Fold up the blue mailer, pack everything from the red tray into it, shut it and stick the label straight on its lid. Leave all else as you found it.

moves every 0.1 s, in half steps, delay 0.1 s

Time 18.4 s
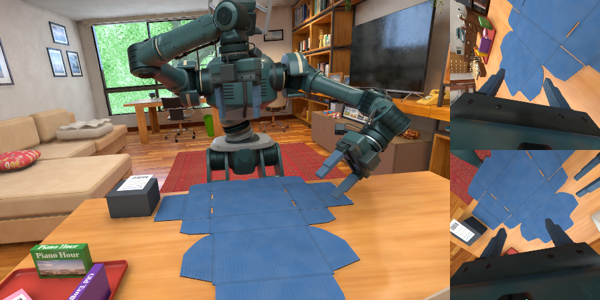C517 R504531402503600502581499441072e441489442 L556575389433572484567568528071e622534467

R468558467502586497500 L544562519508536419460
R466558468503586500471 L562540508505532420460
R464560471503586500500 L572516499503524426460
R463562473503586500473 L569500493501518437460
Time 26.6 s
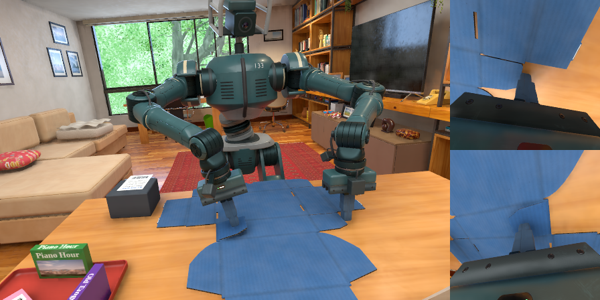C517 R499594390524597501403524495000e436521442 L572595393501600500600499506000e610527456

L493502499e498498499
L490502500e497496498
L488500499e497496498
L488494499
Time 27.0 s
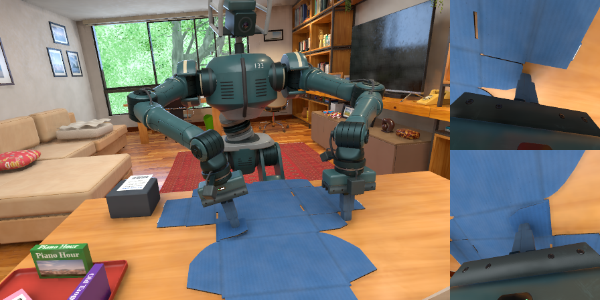C517 R499594390524597501403524495000e436520441 L571595393501600500600499506000e610527456

L488484499
L486472499
L481462498
L474454497
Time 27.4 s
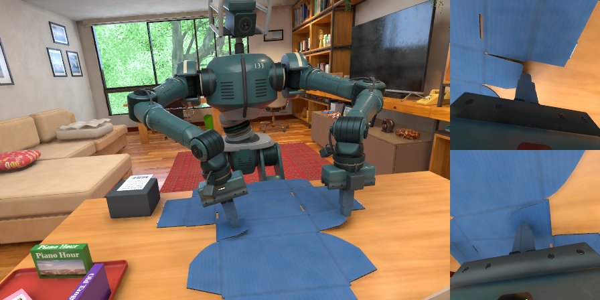C517 R499594390523597501403523495000e436520441 L571590393502600500600498506000e610524455

L458452498500502513500
L444454497499502520500
L430466495499502527500
L418484497499502530500
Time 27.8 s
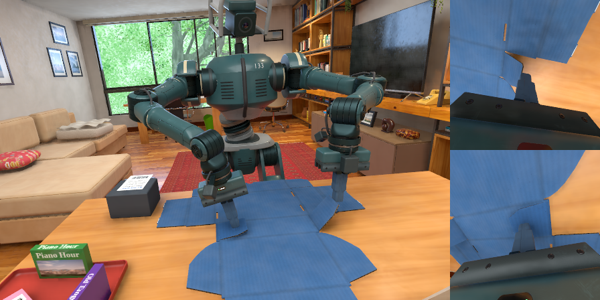C517 R499594390524597501403524495000e436520441 L560580393490599499599510505000e609522454

L420502495500500526500
L421520496501500518500
L430542495500500510500
L443554495
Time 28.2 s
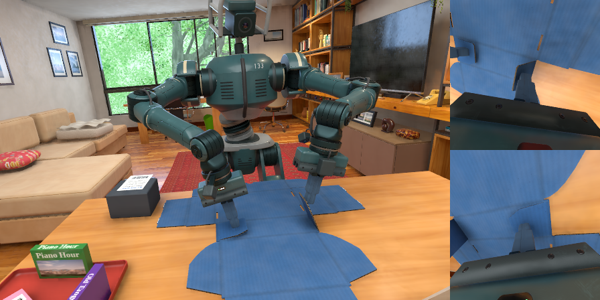C517 R499594390524597501403524495000e436520441 L543584392476597499597524505000e602527452

L461552497
L478544498
L490530500
R503508500 L496520499
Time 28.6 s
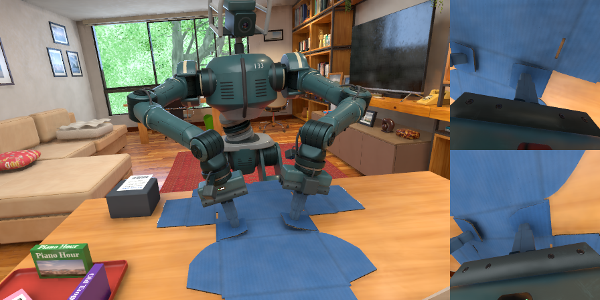C517 R499594390524597501403524495000e436520441 L538593391476597499597524505000e597530451

R504484501500500503500
R504452501499500504500 L498508499
R504420498501500506500 L498482499501500498500
R503410500499500507500 L496452499499500494500
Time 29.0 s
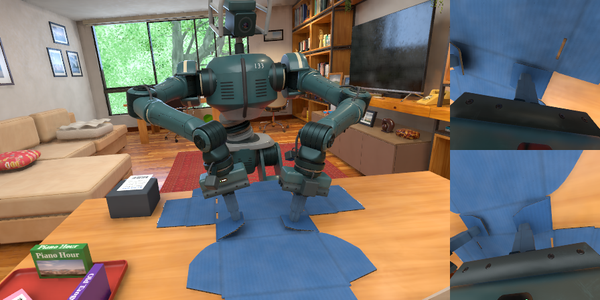C517 R500584390521598501402521495000e436515441 L538592391477597499597523505000e596530450

R499430507499500507500 L496420499499500492500
R492460519 L499410502501500493500
R482486545 L499430507501500496500
R473502570 L505462519501500496500
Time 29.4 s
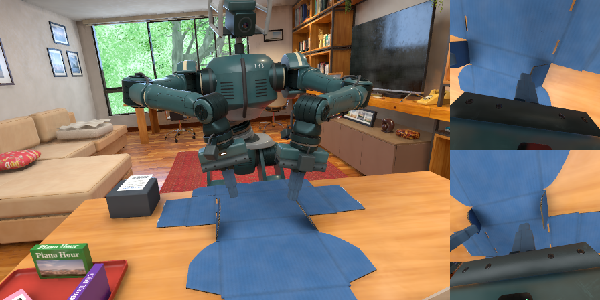C517 R499574396517598501402517495000e431509442 L537575392482598499598518505000e597521449

R460512586500500503500 L512486546
R448518594501500506500 L521500573
R437524593499500507500 L532510592500500497500
R427528585501500508500 L543518600501500496500
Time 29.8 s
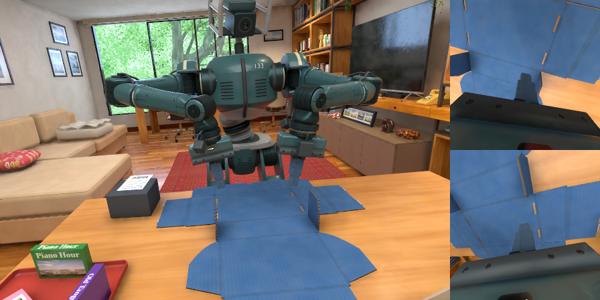C517 R488577415514599500401514495000e415508450 L541574407484599499599516505000e609522454

R423532582501500511500e436500549 L556524597502500494500
R421534580500500513500e439500551 L564530594502500491500
R421534580500500513500e441504555 L568534592501500488500
R422534579501498511500e444508561 L570534589501500488500
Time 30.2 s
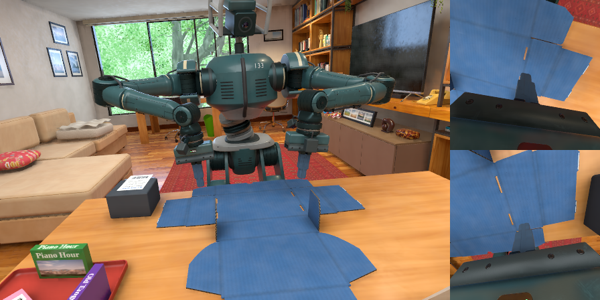C517 R470584433506600500400506495000e401509462 L554580428490600499599510505000e624523466

R436532564501500508500e456506552 L573534588501500488500
R454530545501500508500e471508536 L568532585501500488500
R474534523 L557530570503500490500
R490538510 L542530551502500494500
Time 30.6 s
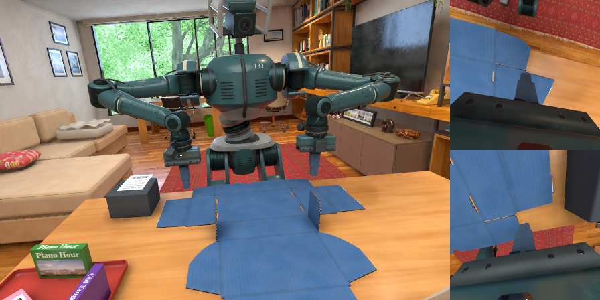C517 R460591444500600500400500495000e394511470 L569587446498600500600502506000e636523480

R499534502 L522534527501500496500
R500526500 L509538512
R498514499 L502534501e497506498
L498524499
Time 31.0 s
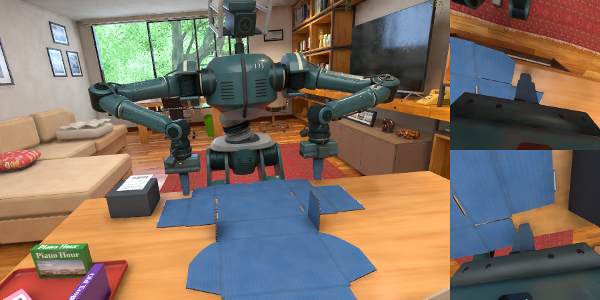C517 R459596444500600500400500495000e394513470 L572594450500600500600500506000e637525483

L498514499
hold
hold
L497504498
L494506495
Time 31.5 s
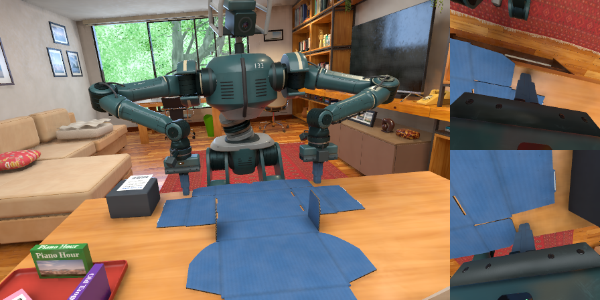C517 R459596444500600500400500495000e394513470 L572596449500600500600500506000e637525482

hold
hold
R508506499 L487504494
R517504501 L481504495
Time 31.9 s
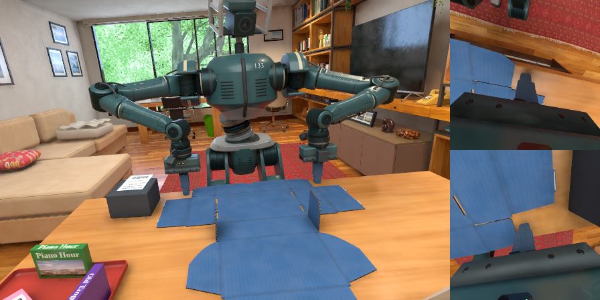C517 R459596444500600500400500495000e395513469 L572596449501600501600499506000e636526481

R526504503 L481502498
R526502503 L486502499
R519498502 L490500500
R510494500
